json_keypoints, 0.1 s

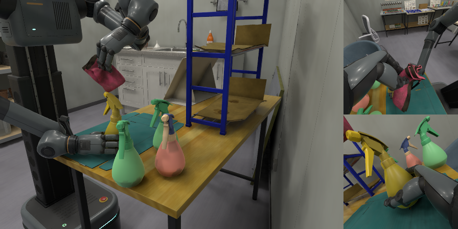R 511 -28 40, 15 96 -25, 97 -10 21, 76, tips 35 3 124, 28 96 123, 6 94 125, -16 88 121. L 488 -42 302, -52 0 -85, -18 98 11, 3, tips 24 -28 124, 24 -50 125, 6 -45 123, -12 -44 119. Base. Camera 1148 -534 413, -58 75 -34, 79 61 -1
{"right": {"points": [493.5, -142.5, 70.2, 464.7, -23.0, 30.3, 558.0, -32.4, 50.3], "thumb": [35.2, 2.6, 124.3], "index": [28.1, 95.8, 123.0], "middle": [5.6, 94.1, 125.0], "ring": [-16.3, 88.4, 121.1]}, "left": {"points": [550.5, -42.3, 404.7, 486.0, -30.8, 303.5, 490.0, -53.0, 301.0], "thumb": [23.7, -28.2, 123.5], "index": [23.7, -49.8, 124.7], "middle": [5.6, -44.8, 123.0], "ring": [-12.3, -43.7, 119.0]}, "base": [0.0, 0.0, 0.000]}

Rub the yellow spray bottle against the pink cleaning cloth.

{"right": {"points": [492.6, -142.9, 69.9, 471.1, -24.0, 31.7, 550.0, -32.0, 49.0], "thumb": [33.7, 36.6, 123.3], "index": [27.2, 76.5, 124.3], "middle": [3.6, 78.1, 123.9], "ring": [-19.3, 85.4, 121.1]}, "left": {"points": [550.0, -42.2, 404.9, 485.7, -32.0, 303.6, 489.2, -51.6, 301.4], "thumb": [18.7, -45.3, 118.5], "index": [22.7, -37.1, 119.2], "middle": [5.6, -42.2, 121.9], "ring": [-12.3, -44.9, 119.5]}}
